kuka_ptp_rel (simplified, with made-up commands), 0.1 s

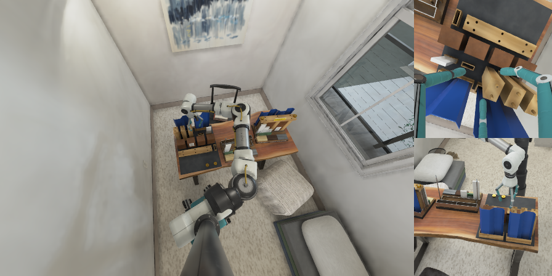R joints 91 41 -107 86 96 -76 -20, 627 -256 1000, -7 2 -100, 44 90 -1, 79, tips 0 -46 199, 40 23 199, -40 23 199. Torso joints 507. Base. Camera 33 -41 2011, 39 -22 -89, -50 -86 0

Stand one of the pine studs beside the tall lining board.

PTP_REL {A1 -0.55, A2 -0.95, A3 -0.13, A4 -1.42, A5 -0.09, A6 0.46, A7 -1.07}
GRIP(79.5)
